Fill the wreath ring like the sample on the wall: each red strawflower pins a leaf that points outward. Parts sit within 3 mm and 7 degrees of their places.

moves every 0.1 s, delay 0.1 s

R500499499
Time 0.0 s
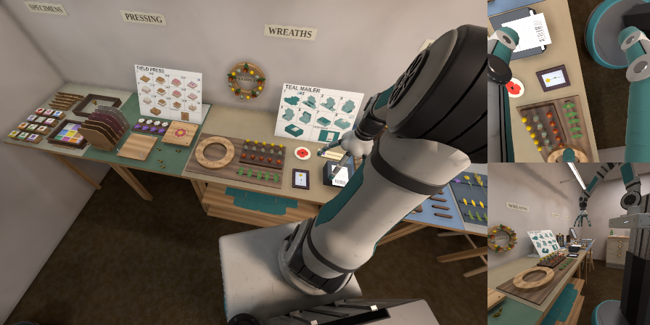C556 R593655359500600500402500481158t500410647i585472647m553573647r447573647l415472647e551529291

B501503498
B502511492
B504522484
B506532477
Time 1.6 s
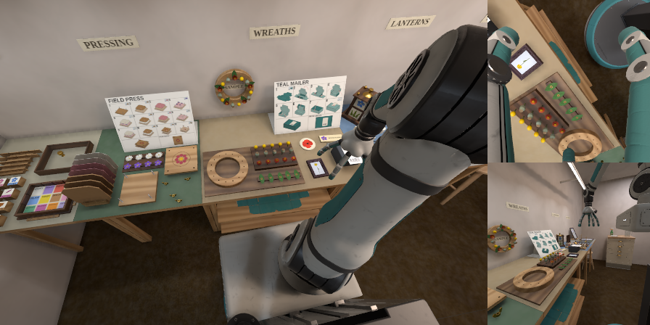C556 R593654359500600500402500481158t500410647i585472647m553573647r447573647l415472647e552529291

B504521484
R503500499 B502511492
hold
hold
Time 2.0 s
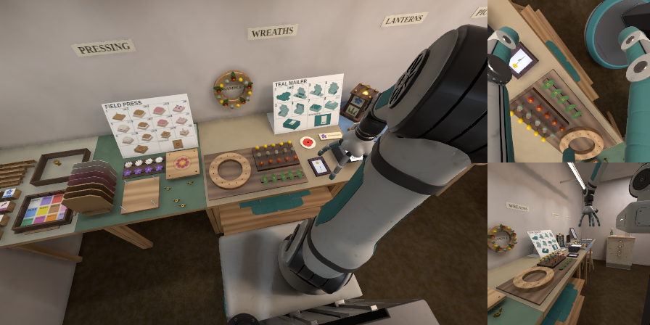C556 R593655359500600500402500481158t500410647i585472647m553573647r447573647l415472647e552529291

hold
hold
hold
Ri502499499l498499499
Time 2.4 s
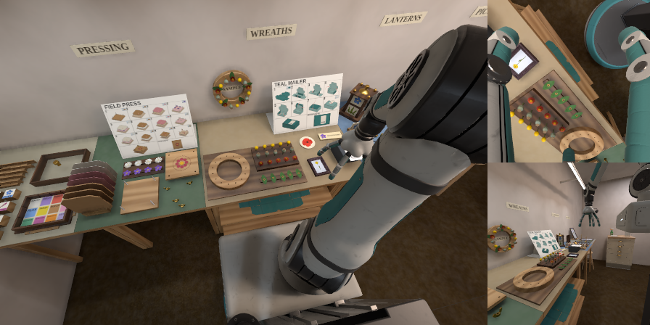C556 R593655359500600500402500481158t500410647i585472647m553573647r447573647l415472647e551529291

Ri510497495l490497495
Ri519494489l481494489
Ri518494489l482494489
Ri516495489l484495489
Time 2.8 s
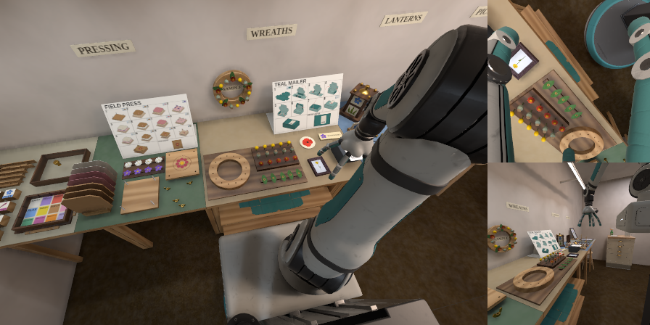C556 R593655359500600500402500481158t500410647i603466637m553573647r447573647l397466637e551529291

Ri512496491l488496491
hold
hold
Rt500496498i503499497m499499500r501499500l497499497
Rt500501499i500500499m497496501r503496501l496499495
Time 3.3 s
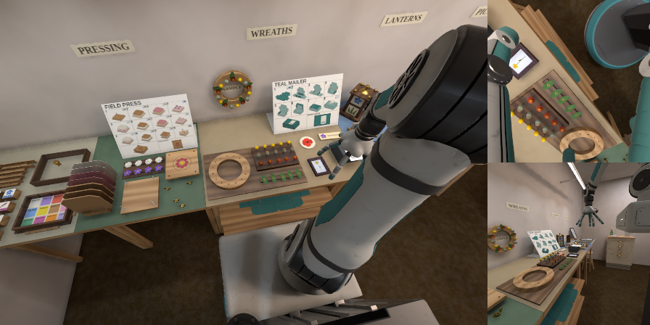C556 R593655359500600500402500481158t500409646i613463629m553572647r447572647l387463629e551529291

Rt500505501i490503508m491487505r509487505l496499495
Rt500507502i491503508m491487504r509487504l495499495
Rt500508502i496501504m491487504r509487504
Rt500507502i501500499m490487503r510487503
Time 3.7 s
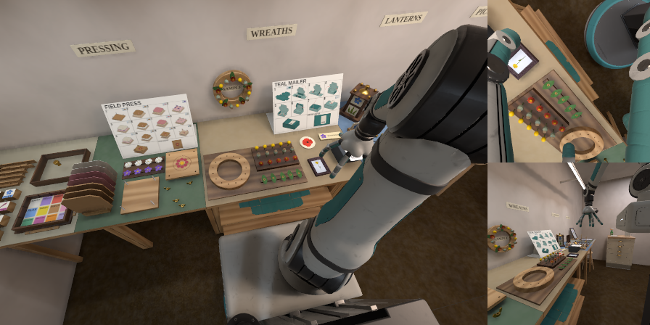C556 R593655359500600500402500481139t500415647i603466638m543560651r457560651l384463626e551529291

Rt500506501i501500499m490487502r510487502l498499498
Rt500506500i497501502m490487501r510487501
Rt500505500i494502504m490487500r510487500l501500500
Rt500506500m491487499r509487499l501500501
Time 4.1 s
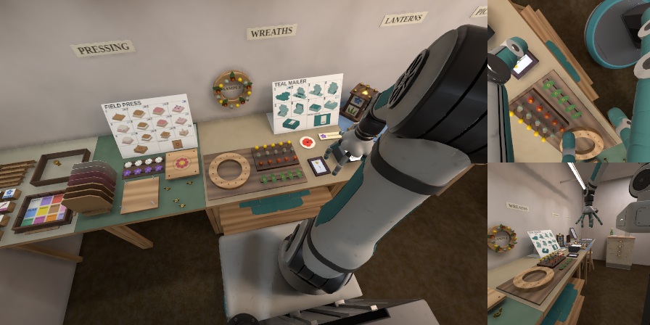C556 R593655359500600500402500481108t500424648i602467638m532544653r468544653l382462624e551529291

Rt500508500i495502503m491487499r509487499l503501502
Rt500509499i496501502m491487498r509487498l504501503
Rt500510499i496501502m492489498r508489498l504501503
Rt500508499i496501502m492489498r508489498l502500501
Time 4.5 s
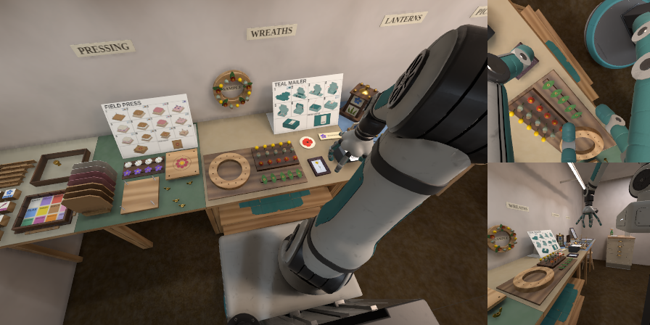C556 R593655359500600500402500481077t500434648i596469642m521530651r479530651l388464629e551529291

Rt500505499i497501501m493490498r507490498
Rm493491497r507491497
R501499499m493491497r507491497
Rm494492497r506492497l498500499
